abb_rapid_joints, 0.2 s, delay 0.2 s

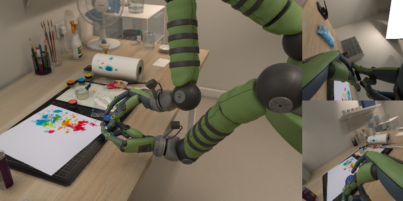R joints 21 43 13 131 46 -84 41, 606 -410 148, 80 -18 -57, -16 -98 7, 32, tips 15 7 146, 15 74 144, 6 35 78. L joints -43 99 4 68 14 -78 76, 604 -416 127, 41 -88 24, -91 -41 5, 17, tips 17 -19 148, 15 -65 145, 7 -37 68. Torso joints 475. Camera 821 330 646, -37 -78 -50, -90 43 1
T_ROB_R: MoveAbsJ [21.5,42.7,13.2,131.4,45.9,-84.0,40.7], vmax, fine, tool0;
T_ROB_R: g_MoveTo 32.5;
T_ROB_R: Set_thumb [15.4,7.2,145.9];
T_ROB_R: Set_index [15.1,74.0,143.7];
T_ROB_R: Set_middle [6.3,35.3,78.2];
T_ROB_L: MoveAbsJ [-43.2,99.2,3.9,67.8,13.7,-78.3,76.2], vmax, fine, tool0;
T_ROB_L: g_MoveTo 17.0;
T_ROB_L: Set_thumb [17.0,-18.8,147.6];
T_ROB_L: Set_index [15.5,-64.6,145.0];
T_ROB_L: Set_middle [6.9,-36.8,67.7];
Set_torso [475.3];

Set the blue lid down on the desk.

T_ROB_R: MoveAbsJ [19.9,44.3,14.5,129.1,52.8,-86.6,41.4], vmax, fine, tool0;
T_ROB_R: g_MoveTo 31.8;
T_ROB_R: Set_thumb [14.8,8.1,145.7];
T_ROB_R: Set_index [15.7,73.2,143.7];
T_ROB_R: Set_middle [6.4,35.6,78.4];
T_ROB_L: g_MoveTo 2.0;
T_ROB_L: Set_thumb [15.8,-28.0,147.7];
T_ROB_L: Set_index [16.7,-49.7,140.3];
T_ROB_L: Set_middle [6.5,-36.9,66.9];
